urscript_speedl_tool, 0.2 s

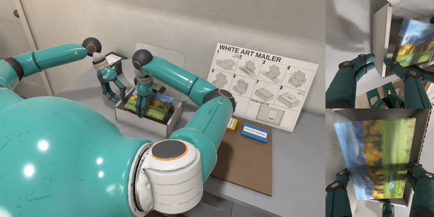R -30 614 716, 7 98 18, -39 20 -90, 124, tips 0 -76 145, 12 65 147, -12 65 147. L -159 618 751, 39 90 -17, 83 -43 -36, 20, tips 0 19 146, 12 -18 146, -12 -18 146. Base. Camera 1503, 3 67 75, 100 -5 0

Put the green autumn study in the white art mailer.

speedl(in_tool([0.002, 0.009, 0.057, 0.00, 0.00, 0.00]), a=5) # right
rq_move(35) # right
set_thumb([0.000, 0.000, 0.000]) # right
set_index([0.000, 0.000, 0.000]) # right
set_middle([0.000, 0.000, 0.000]) # right
speedl(in_tool([0.000, 0.000, 0.000, 0.00, 0.00, 0.00]), a=5) # left
rq_move(218) # left
set_thumb([0.000, 0.000, 0.000]) # left
set_index([0.000, 0.000, 0.000]) # left
set_middle([0.000, 0.000, 0.000]) # left
set_base([0.000, 0.000, 0.00])
